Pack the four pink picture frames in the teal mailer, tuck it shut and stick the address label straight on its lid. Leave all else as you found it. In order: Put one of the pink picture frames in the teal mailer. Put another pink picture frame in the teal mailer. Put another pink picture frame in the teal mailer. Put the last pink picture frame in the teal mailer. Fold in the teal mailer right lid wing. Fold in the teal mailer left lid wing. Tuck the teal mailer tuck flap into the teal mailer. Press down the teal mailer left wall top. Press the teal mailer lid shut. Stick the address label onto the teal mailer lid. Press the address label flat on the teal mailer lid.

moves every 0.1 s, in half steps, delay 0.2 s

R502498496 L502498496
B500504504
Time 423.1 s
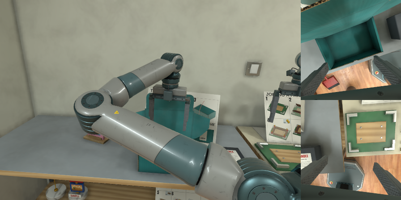C519 R647583431500600500596500471128e715529381 L517589429500600500596500471128e459549373

B500514514
B499528528
L491502500 B497541542
B496551552
B496557558
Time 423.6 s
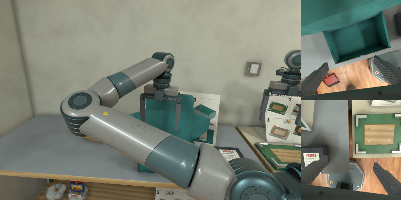C519 R633583435499600500597501476128e706529387 L503588425499600500597501477128e451549368

B496560561
B495558560
B495553555
B497544546
B498533535
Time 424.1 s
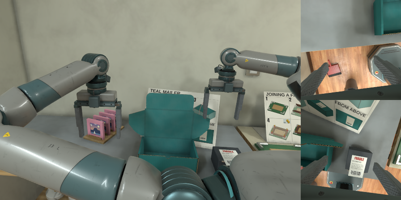C519 R571583442500600500600500498128e655529410 L446589405501600500600499498128e410550339

B499520521
hold
hold
hold
hold
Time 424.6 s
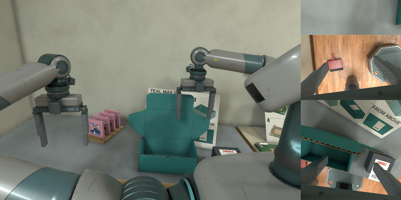C519 R547583441500600500600500506128e628529418 L426589393501600500600499506128e392549321

hold
hold
hold
hold
hold
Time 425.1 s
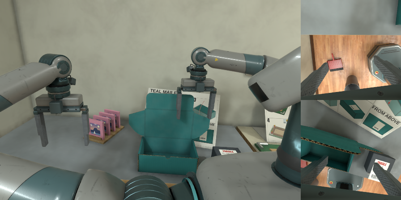C519 R547583441500600500600500506128e628529418 L426589393500600500600500507128e392550321

hold
hold
R536464494500504500500 L499510548514508495500e498512513
R570430492500508500500 L497520599529516490500e497524523
R598402490500510500500 L495530637540522484500e495536527
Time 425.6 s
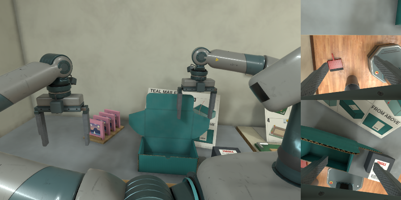C519 R547583441500600500600500506128e628529418 L426589394500600500600500506128e392549321

R602402489500510500500e571452458 L494532651546522484500e496534528
R574428491500508500500e549460465 L491534654547522486500e498526524
R540458493 L490532655550522489500e499518523
L490530655551522490500e501514524
L491530657551522490500e502512528
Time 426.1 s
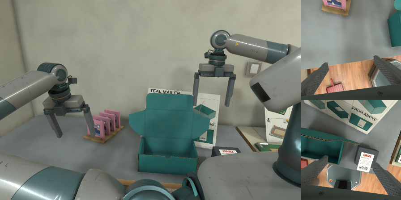C519 R564566440499600500600501500128e641521411 L425595422513596526599490490128e391554326

L491528657553520492500e505510537
L491526654554520493500e506510541
L493526653554518493500e508510550
L491524651554518496500e511514558
L491524651554516496500e515520571
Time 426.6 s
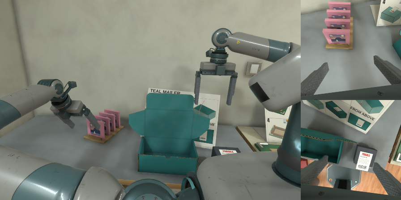C519 R565565440500600500600500500128e642520410 L423602454525581553595490471128e392556333

L492522643552514497500e518528577
L493516600540508498500e513528554
L496506554
hold
hold
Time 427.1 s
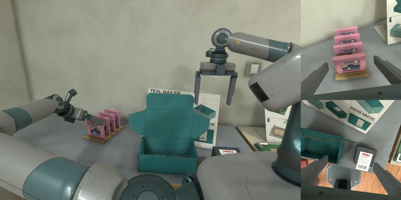C519 R565566440500600500600500500128e642520410 L421608481534559573591499459128e395560346

L501496499
hold
hold
hold
hold
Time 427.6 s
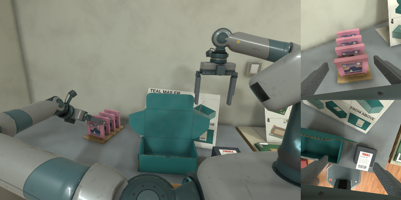C519 R565565440500600500600500500128e642519410 L421607483534557575591500459128e395561347

R504498496 L504492496
hold
R504496496
hold
hold
hold
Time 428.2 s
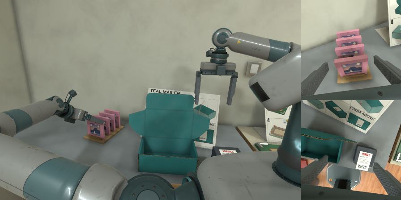C519 R565565439500600500600500500128e642519410 L421607482534557575591500459128e395561347

L507518504
L510538510
L512558516
L512562519
L512564519
L511558517500498500500
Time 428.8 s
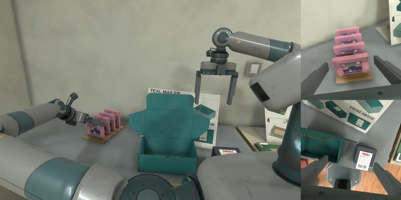C519 R565565439500600500600500500128e642519410 L422612484534557575591500459128e395562349

L508542512
hold
hold
L503498497499500501463
hold
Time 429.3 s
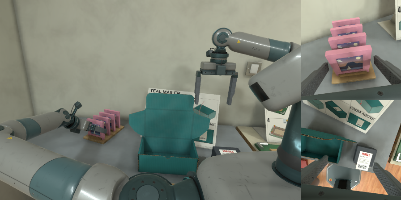C519 R565565439500600500600500500128e642519410 L423623488533557575591500460128e397567353

L503496500
hold
hold
hold
L504468496e501484499
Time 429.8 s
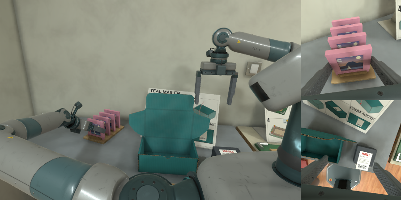C519 R565565439500600500600500500128e642519410 L424623488533558574591500459106e397566354

L507440490503502503500e499472490
L516418476502506514500e498456483
L527416458503516530500e495452472
L540418438507528548500e490462457
L550422419511538561500e486476447
L562424406512546568500
